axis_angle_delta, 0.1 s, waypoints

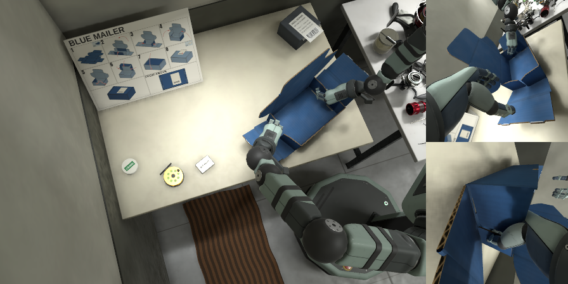R 500 -179 36, 66 -22 -72, 26 96 -5, 0, tips 12 29 105, 17 38 104, 3 41 104, -10 40 101. L 536 129 177, 3 -14 -99, -20 97 -15, 63, tips 13 -1 104, 18 -77 105, 4 -77 105, -10 -78 102. Base. Camera 478 509 1291, 18 -22 -96, -80 -60 -1

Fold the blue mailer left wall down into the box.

right position: 0.0 -0.2 -0.3; rotation: 0.25 -0.96 -0.10 0.5; gripper: 0.0; thumb: 0.4 2.6 -1.1; index: -0.2 -1.7 -1.0; middle: 0.0 -0.2 -0.2; ring: 0.1 -0.3 -0.2
left position: 1.5 8.3 -2.8; rotation: -0.37 -0.03 -0.93 15.9; gripper: 6.3; thumb: 0.0 0.1 0.0; index: 0.0 0.0 0.0; middle: 0.0 0.0 0.0; ring: 0.0 0.0 0.0
base: 0.0 0.0 0.0
